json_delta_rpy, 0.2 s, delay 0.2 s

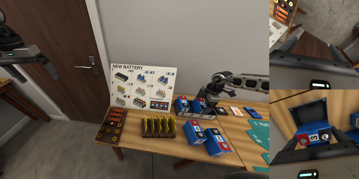R 400 -492 76, -1 0 -100, -95 32 1, 110. L 490 320 321, 0 0 -100, 0 100 0, 110. Base. Camera 122 -14 535, 73 -13 -67, -17 -98 0

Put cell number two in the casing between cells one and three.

{"right": {"position": {"x": -9.5, "y": 3.5, "z": 30.2}, "rotation": {"roll": 0.0, "pitch": -0.1, "yaw": 0.3}}}
